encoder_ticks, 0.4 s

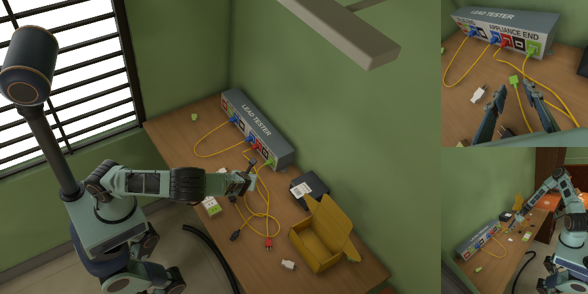R joints 63 55 45 115 30 12 72, 557 -67 56, 50 46 -74, 67 -74 0, 44. Torso joints 360. Base. Camera -63 -806 1378, 35 54 -76, 85 -53 1
2768,2674,2561,3356,2389,2183,2871,44,360,0,0,2048

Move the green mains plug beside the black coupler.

2759,2685,2555,3346,2385,2183,2868,35,360,0,0,2048
